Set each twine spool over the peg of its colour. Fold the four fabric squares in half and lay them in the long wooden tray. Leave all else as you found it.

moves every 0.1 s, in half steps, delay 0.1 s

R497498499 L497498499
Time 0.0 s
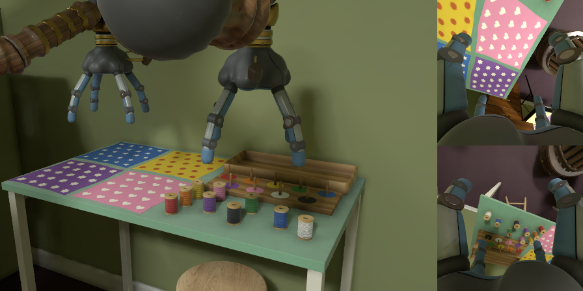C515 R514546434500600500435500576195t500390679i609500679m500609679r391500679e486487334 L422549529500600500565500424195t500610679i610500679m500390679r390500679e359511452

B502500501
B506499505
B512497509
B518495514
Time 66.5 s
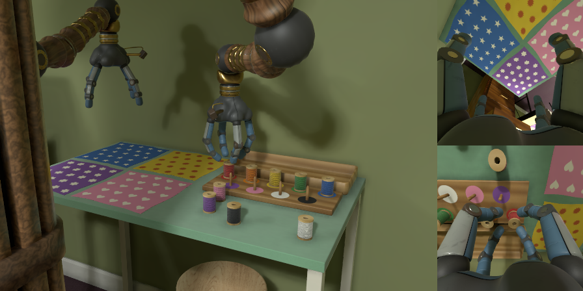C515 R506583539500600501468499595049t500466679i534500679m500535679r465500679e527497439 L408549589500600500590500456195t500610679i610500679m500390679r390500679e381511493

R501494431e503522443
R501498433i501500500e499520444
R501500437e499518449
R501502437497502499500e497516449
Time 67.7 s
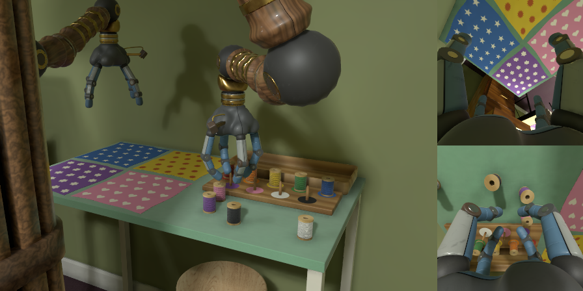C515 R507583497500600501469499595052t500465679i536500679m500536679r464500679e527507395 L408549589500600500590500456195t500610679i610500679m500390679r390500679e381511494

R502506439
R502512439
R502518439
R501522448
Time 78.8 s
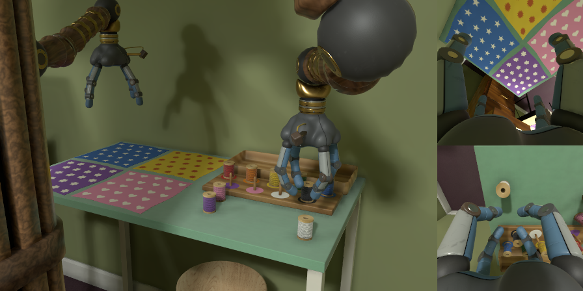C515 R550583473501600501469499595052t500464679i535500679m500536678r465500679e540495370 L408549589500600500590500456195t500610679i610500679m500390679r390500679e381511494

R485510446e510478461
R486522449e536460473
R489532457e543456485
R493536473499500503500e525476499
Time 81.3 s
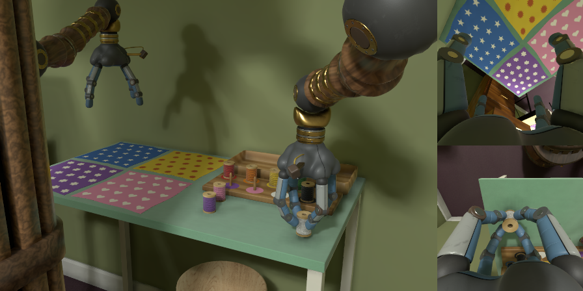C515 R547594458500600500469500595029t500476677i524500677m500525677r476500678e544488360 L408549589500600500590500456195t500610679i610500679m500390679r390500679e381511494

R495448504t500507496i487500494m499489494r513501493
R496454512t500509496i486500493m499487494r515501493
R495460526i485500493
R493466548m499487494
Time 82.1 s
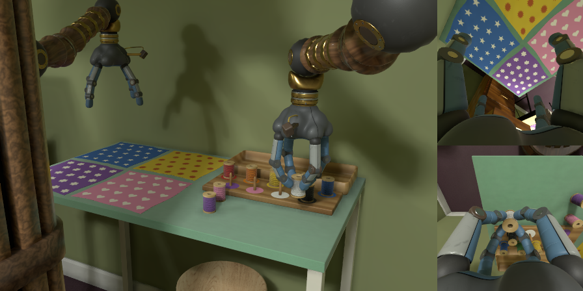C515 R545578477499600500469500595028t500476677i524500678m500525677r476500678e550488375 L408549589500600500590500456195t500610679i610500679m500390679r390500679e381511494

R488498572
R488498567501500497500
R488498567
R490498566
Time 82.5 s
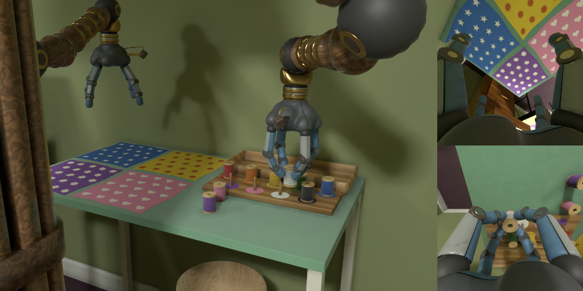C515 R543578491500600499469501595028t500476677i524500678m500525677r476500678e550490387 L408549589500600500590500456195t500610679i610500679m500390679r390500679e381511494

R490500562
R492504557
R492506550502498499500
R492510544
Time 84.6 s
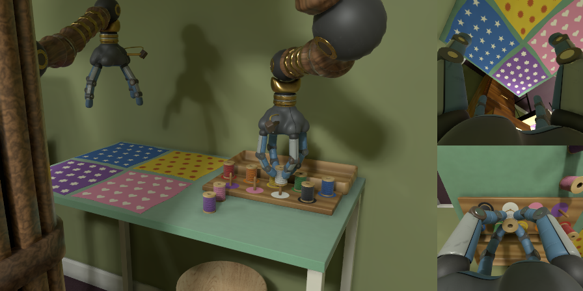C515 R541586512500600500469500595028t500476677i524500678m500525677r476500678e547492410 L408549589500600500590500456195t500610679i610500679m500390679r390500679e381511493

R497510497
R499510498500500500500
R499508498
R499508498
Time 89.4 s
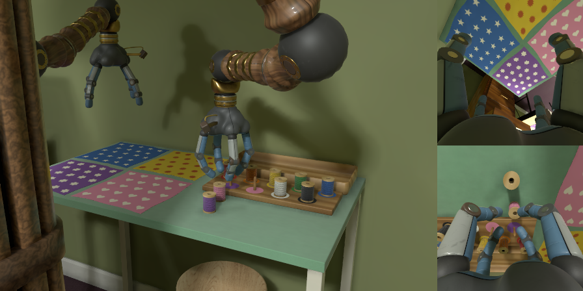C515 R501587512500600500469500595052t500464679i535500679m500536679r464500678e535500414 L408549589500600500590500456195t500610679i610500679m500390679r390500679e381511493

R488536498
R497534497
R499534498e496502510
R499520498
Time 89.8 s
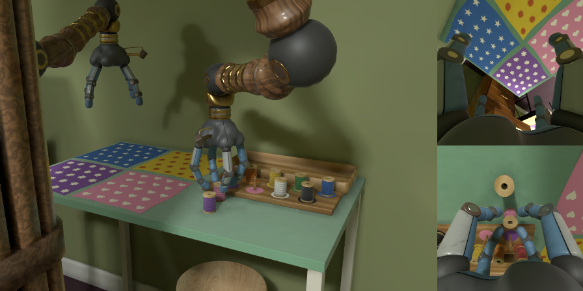C515 R498596512500600500469500595052t500464679i535500679m500536679r464500678e531503415 L408549589500600500590500456195t500610679i610500679m500390679r390500679e381511493

hold
R499498498
hold
Rt500502500i498500500m500498500r501500500
Rt500507500i493500500m500492500r507500500
Rt500511500i489500500m500488500r511500500
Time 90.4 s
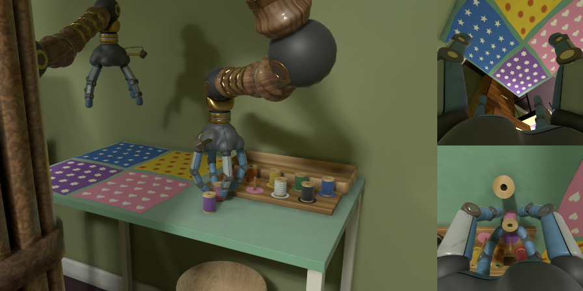C515 R498597512500600500469500595050t500465679i535500679m500535679r465500678e531503415 L408549589500600500590500456195t500610679i610500679m500390679r390500679e381511494

Rt500511500i488500500m500488500r511500500
Rt500510500i490500500m500493500r511500500
Rt500502499i496500498m500495498r504500498
Rt500505496i491500494m500489493r509500494
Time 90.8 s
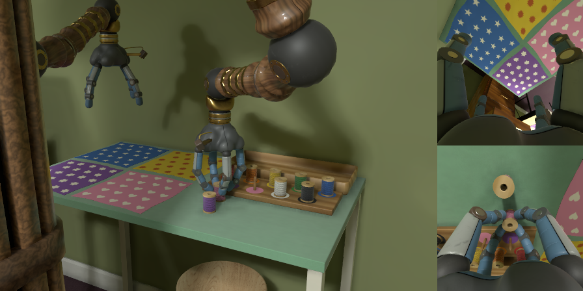C515 R498597512500600500469500595030t500475679i525500680m500526680r474500679e531503415 L408549589500600500590500456195t500610679i610500679m500390679r390500679e381511494

Rt500509493i485500490m500482489r516500490
Rt500510494m500484491
Rr515500493
Rm501486493
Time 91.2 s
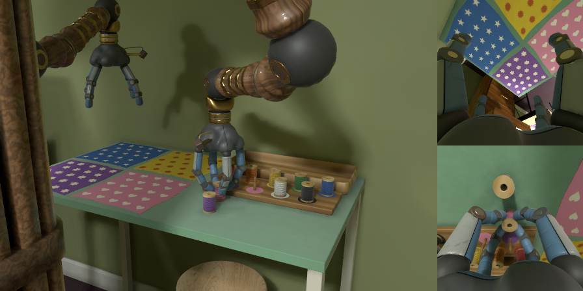C515 R498597512500600500469500595028t500476678i523499677m499524678r475500678e531503415 L408549589500600500590500456195t500610679i610500679m500390679r390500679e381511494

hold
Rr515500492
R499496498
R499480498
R501462497
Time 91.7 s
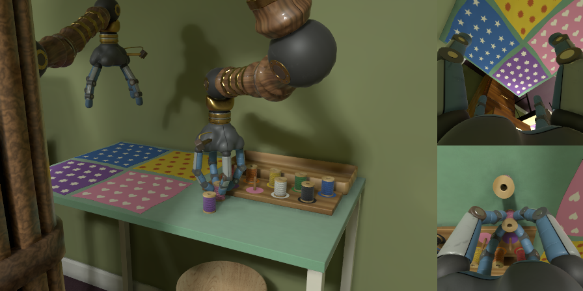C515 R498597512500600500469500595028t500476678i524499677m500524678r475500678e531503415 L408549589500600500590500456195t500610679i610500679m500390679r390500679e381511494

R502452499
R503448501
R512448502
R521450505
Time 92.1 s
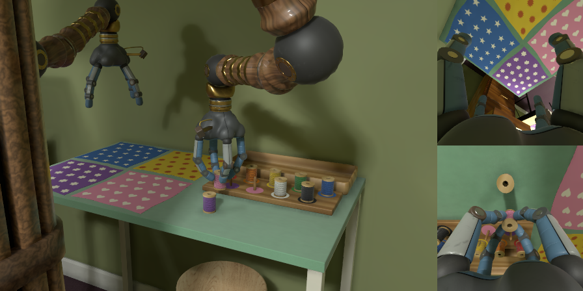C515 R499586512500600500469500595028t500476678i524499677m500524678r475500678e534501414 L408549589500600500590500456195t500610679i610500679m500390679r390500679e381511494

R536458509
R549468515
R557482518
R559494518
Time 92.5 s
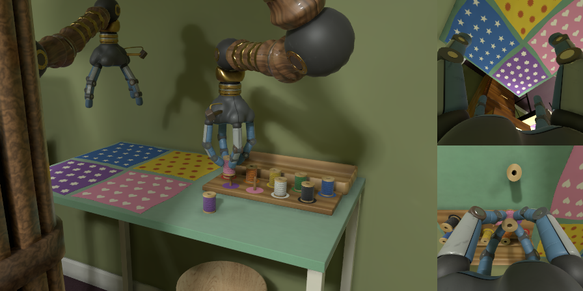C515 R507578515500600500469500595028t500476678i524499677m500524678r475500678e538498415 L408549589500600500590500456195t500610679i610500679m500390679r390500679e381511494

R555500515
R549504515500498500500e518480519
R541512512
R533518508
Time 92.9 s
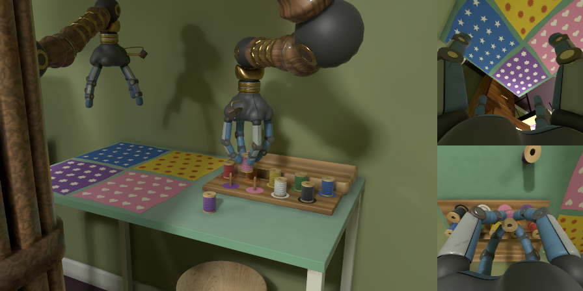C515 R519578519500600500468500595028t500476678i524499677m500524678r475500678e542494418 L408549589500600500590500456195t500610679i610500679m500390679r390500679e381511493

R517512504
R504502500
hold
hold
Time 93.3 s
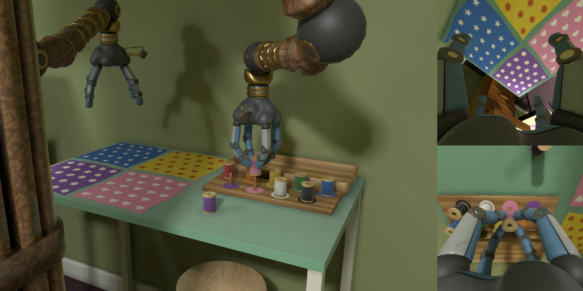C515 R524581520500600500468500595028t500476678i524499677m500524678r475500678e543493419 L408549589500600500590500456195t500610679i610500679m500390679r390500679e381511493

hold
R497502499499502498500
R497508499i487501493
R497510499502500499500
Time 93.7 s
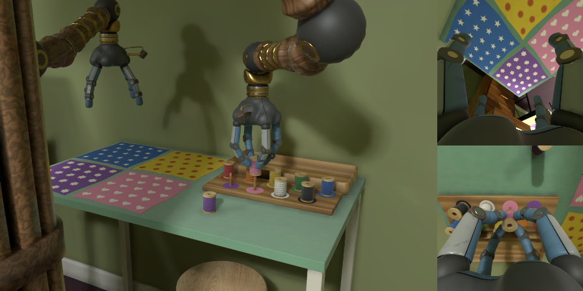C515 R523582520500600499469501595028t500476678i524499677m500524678r475500678e542494419 L408549589500600500590500456195t500610679i610500679m500390679r390500679e381511493

R497510499
R497508497
R499508496
R499510498
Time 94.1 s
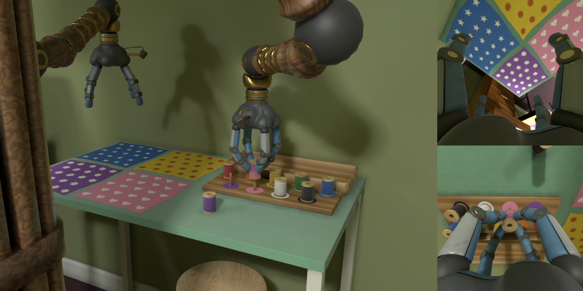C515 R523584520500600500469500595028t500476678i524499677m500524678r475500678e541494419 L408549589500600500590500456195t500610679i610500679m500390679r390500679e381511493

R500510500
R499510498
R499508498
R499508498
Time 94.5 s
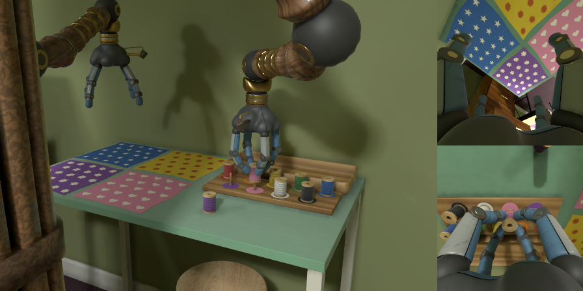C515 R523587520501600500469500595028t500476678i524499677m500524678r475500678e541495419 L408549589500600500590500456195t500610679i610500679m500390679r390500679e381511493

R499510498
R499510498
R497510499
R497508499
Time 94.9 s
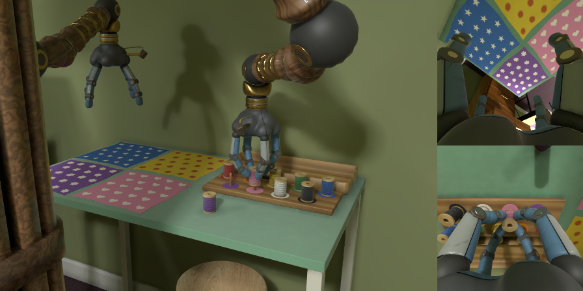C515 R523589520501600500469500595028t500476678i524499677m500524678r475500678e540496420 L408549589500600500590500456195t500610679i610500679m500390679r390500679e381511493

R499508498
R499510498
R499510496
R499508496
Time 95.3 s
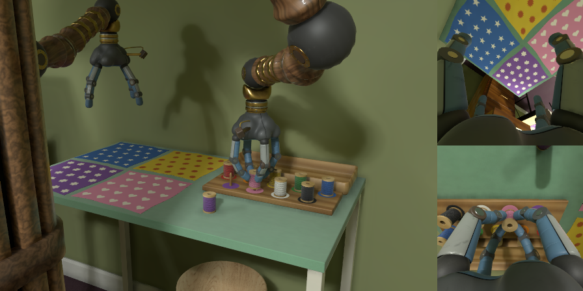C515 R523592520501600500469500595028t500476678i524499677m500524678r475500678e539496420 L408549589500600500590500456195t500610679i610500679m500390679r390500679e381511493

R499508498
R497508499
hold
hold
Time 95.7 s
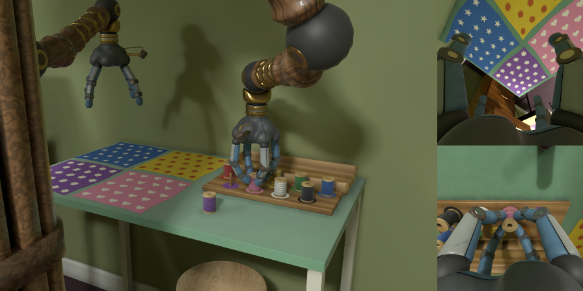C515 R523594520501600500469500595028t500476677i524500677m500524678r475500677e538496420 L408549589500600500590500456195t500610679i610500679m500390679r390500679e381511493

Rt500508496i490501495m500490495r511499494
Rt500503499i497500499m500496499r504500499
Rt500499500i501500500m500501500r499500500
Rt500498500i501500500m500501500r499500500
Rt500498500i502500500m500502500r498500500
Rt500498500i502500500m500502500r498500500
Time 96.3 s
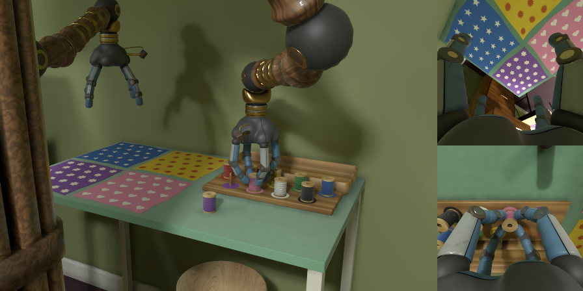C515 R523594520501600500469500595032t500474678i525500678m500526678r473500678e538496420 L408549589500600500590500456195t500610679i610500679m500390679r390500679e381511493

Rt500496500i504500500m500504500r496500500
Rt500497500
Rt500497500i504500500m500504500r497500500
Rt500497501i503500501m500504501r498500501
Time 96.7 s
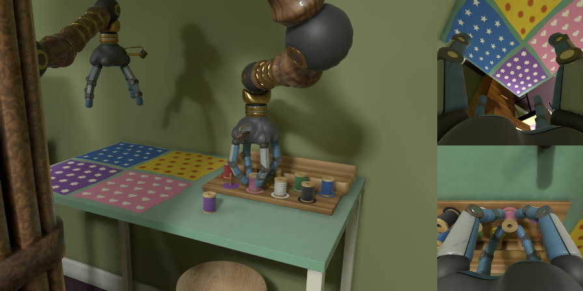C515 R523594520501600500469500595041t500469678i530500678m500531678r469500678e538497420 L408549589500600500590500456195t500610679i610500679m500390679r390500679e381511493

Ri503500501r498500501
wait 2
R499482498t500499500r499500500
R499464496e514488503
R497460497
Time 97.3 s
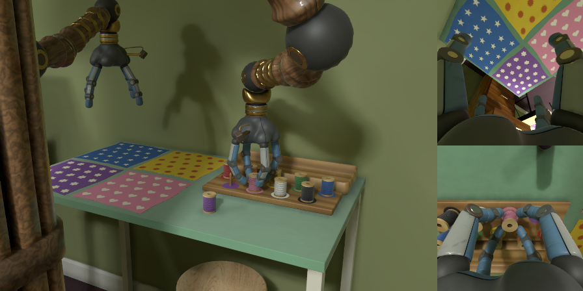C515 R523593520501600500469500595045t500468679i532500679m500532679r468500679e538496420 L408549589500600500590500456195t500610679i610500679m500390679r390500679e381511493

R493464494t500498500i503500500m500502500r498500500
R483470485
R471474475t500497500i503500500m500503500r497500500
R461482466
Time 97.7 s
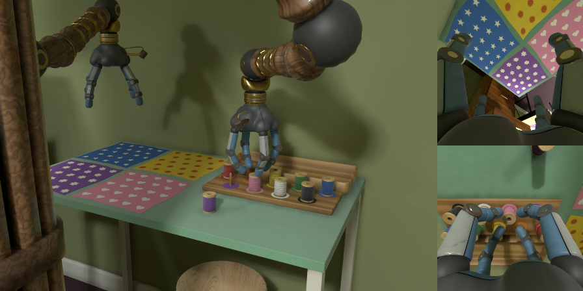C515 R522585519501600501469500595048t500466679i534500679m500533679r466500679e541495417 L408549589500600500590500456195t500610679i610500679m500390679r390500679e381511493

R457488461
R454494460498500501500
R452498461
R455502462e493508483
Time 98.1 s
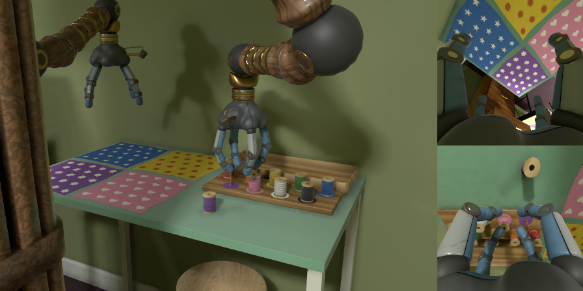C515 R511582510500600501469500595052t500464679i535500679m500535679r464500679e538499409 L408549589500600500590500456195t500610679i610500679m500390679r390500679e381511493

R454502460
R455502462
R456502464
R458508465
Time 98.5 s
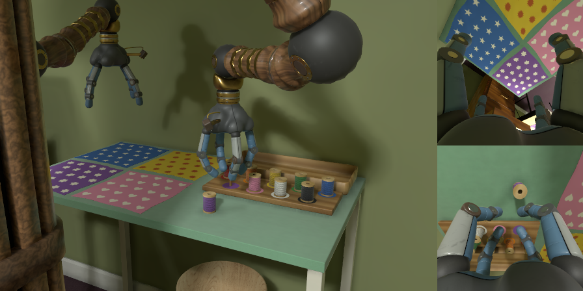C515 R503583503501600500469500595052t500464679i535500679m500535679r464500679e537500405 L408549589500600500590500456195t500610679i610500679m500390679r390500679e381511494

R461514466498500501500
R465524471
R471534475
R483538483
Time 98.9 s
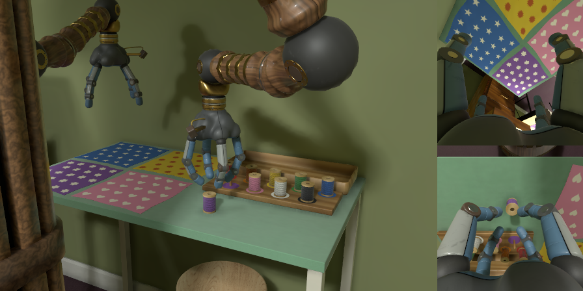C515 R494586496500600500469500595052t500464679i535500679m500535679r464500679e534502401 L408549589500600500590500456195t500610679i610500679m500390679r390500679e381511494

R493536492
R499536496
R499532498
R499518498
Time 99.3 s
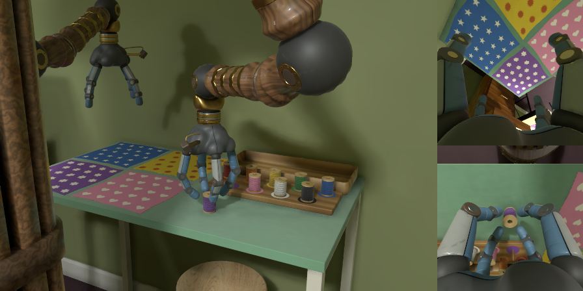C515 R492595494500600499469501595052t500464679i535500679m500535679r464500679e532504400 L408549589500600500590500456195t500610679i610500679m500390679r390500679e381511494

hold
hold
Rt500502500i498500500m500497500r503500500
Rt500508500i492500500m500491500r508500500
R499500498t500512500i489500500m500487500r512500500
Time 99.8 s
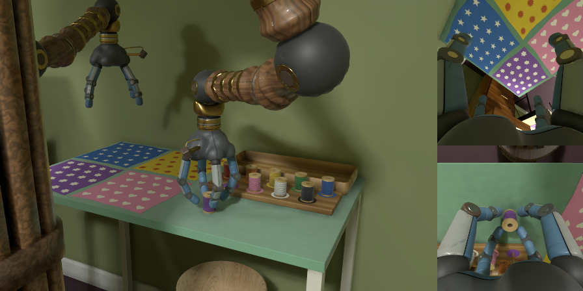C515 R492597494500600499469501595051t500464679i535500679m500535679r465500679e532504400 L408549589500600500590500456195t500610679i610500679m500390679r390500679e381511494

Rt500512500i488500500m500487500r512500500
Rt500507500i493500500m500493499r506500500
Rt500499500i495500500m500499499r501500500
Rt500504498i496500498m500492496r506500497
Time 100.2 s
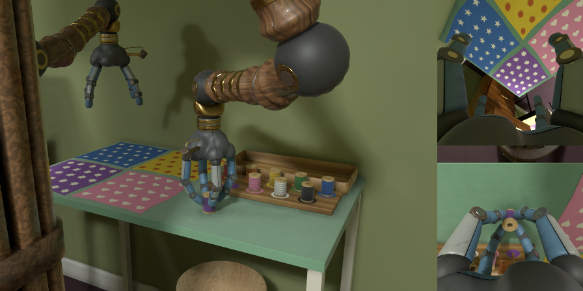C515 R492597494500600499469501595031t500475680i525500680m500525681r474500680e532504400 L408549589500600500590500456195t500610679i610500679m500390679r390500679e381511494

Rt500509495i489500494m500485493r513500493
Rt500514493i484501490m500479490r519500490
Rt500514493i483501490r519500490
Rm500480490
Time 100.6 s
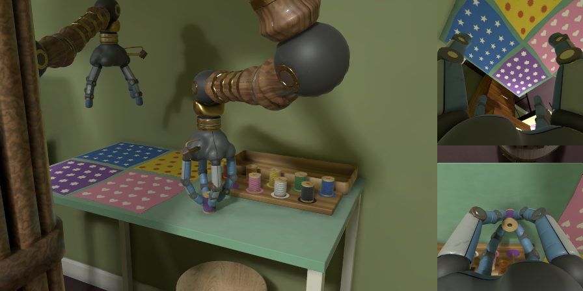C515 R492597494500600499469501595029t500475679i523499679m500524679r475500679e531504400 L408549589500600500590500456195t500610679i610500679m500390679r390500679e381511494

hold
hold
R499476498r519499491
R500454500
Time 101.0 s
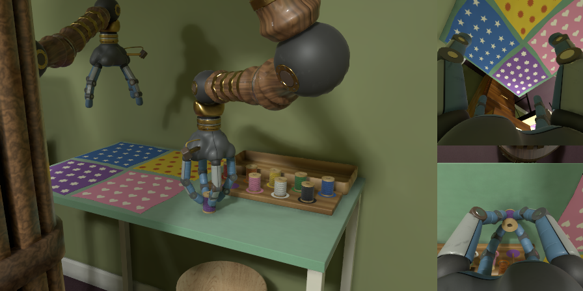C515 R492595494500600500469500595028t500476679i523499678m500524679r476501679e532504400 L408549589500600500590500456195t500610679i610500679m500390679r390500679e381511494

R501446502
R501448504
R505450513
R510454526
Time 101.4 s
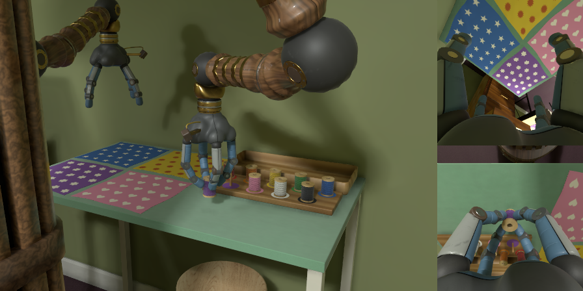C515 R492585495500600500469500595028t500476679i523499678m500524679r476500679e534503400 L408549589500600500590500456195t500610679i610500679m500390679r390500679e381511494

R518460546
R524470561
R526484565
R525494563i484502492r519498490
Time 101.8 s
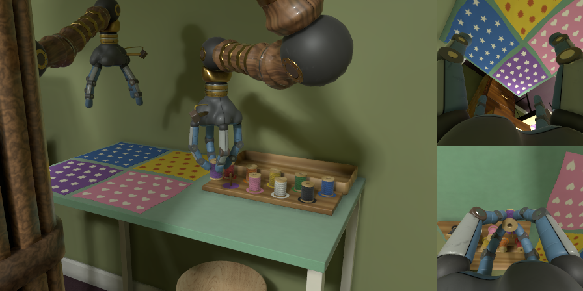C515 R497578506500600499469501595028t500476679i523499678m500524679r476500679e535501408 L408549589500600500590500456195t500610679i610500679m500390679r390500679e381511494

R526498561
R525500559504500500500
R524502555
R522504549
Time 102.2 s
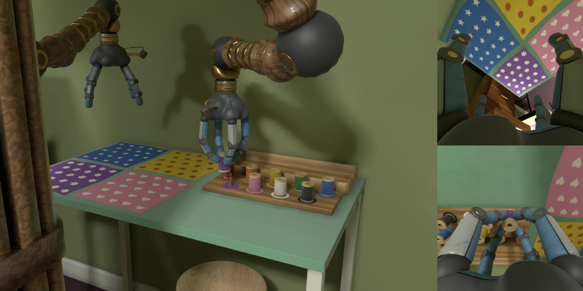C515 R503578520499600499469500595028t500476679i523499678m500524679r476500679e535499420 L408549589500600500590500456195t500610679i610500679m500390679r390500679e381511493

R518512540
R515518533
R509510518
hold
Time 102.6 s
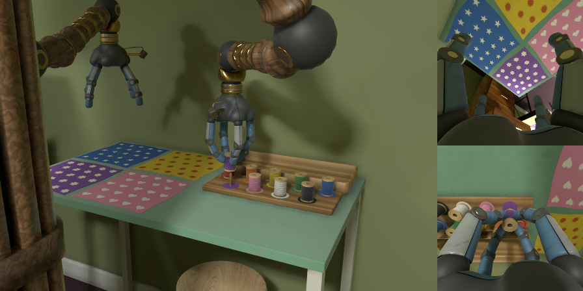C515 R506581529499600500469500595028t500476679i523499678m500524679r476500679e534497428 L408549589500600500590500456195t500610679i610500679m500390679r390500679e381511493

R499498498
hold
hold
R499504498
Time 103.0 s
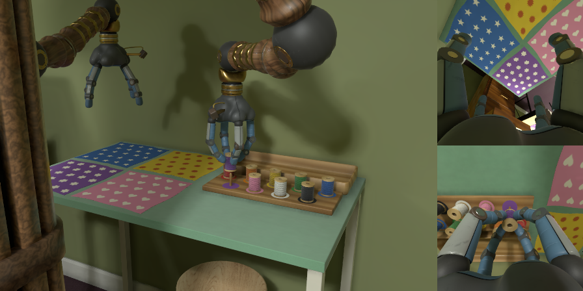C515 R506581529500600500469500595028t500476679i523499678m500524679r476500679e534497429 L408549589500600500590500456195t500610679i610500679m500390679r390500679e381511493

R499508498
R499510498
R499508498
R499508498499498498500
